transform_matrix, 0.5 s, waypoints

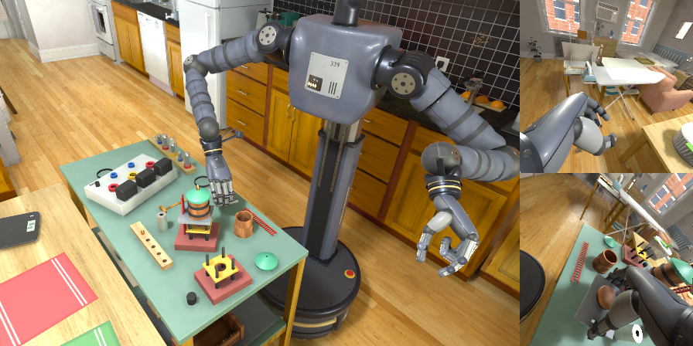R 371 -184 812, 0 0 -100, 48 88 0, 91, tips 15 -8 124, 21 98 125, 4 98 125, -13 98 122, -27 92 108. L 499 460 1056, 72 -15 -68, -21 -98 0, 15, tips 15 -26 124, 15 -68 125, 6 -44 74, -10 -40 66, -22 -40 60. Base. Camera 1061 444 1547, -67 -47 -57, -60 80 6
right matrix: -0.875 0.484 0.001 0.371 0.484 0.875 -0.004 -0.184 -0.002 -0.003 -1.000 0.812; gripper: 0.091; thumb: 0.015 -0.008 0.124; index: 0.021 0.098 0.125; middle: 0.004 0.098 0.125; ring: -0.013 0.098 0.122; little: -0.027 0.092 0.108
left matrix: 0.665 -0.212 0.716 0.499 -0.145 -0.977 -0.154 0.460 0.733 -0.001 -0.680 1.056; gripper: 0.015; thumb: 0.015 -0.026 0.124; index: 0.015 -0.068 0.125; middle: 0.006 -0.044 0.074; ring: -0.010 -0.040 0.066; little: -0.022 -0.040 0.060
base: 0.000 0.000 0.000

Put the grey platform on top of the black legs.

right matrix: -0.583 0.813 -0.004 0.372 0.813 0.583 0.001 -0.100 0.003 -0.003 -1.000 0.911; gripper: 0.076; thumb: 0.015 0.006 0.127; index: 0.021 0.090 0.126; middle: 0.004 0.094 0.125; ring: -0.013 0.097 0.122; little: -0.027 0.093 0.109
left matrix: 0.665 -0.212 0.716 0.499 -0.145 -0.977 -0.155 0.461 0.733 -0.001 -0.680 1.056; middle: 0.006 -0.043 0.075; little: -0.021 -0.040 0.060
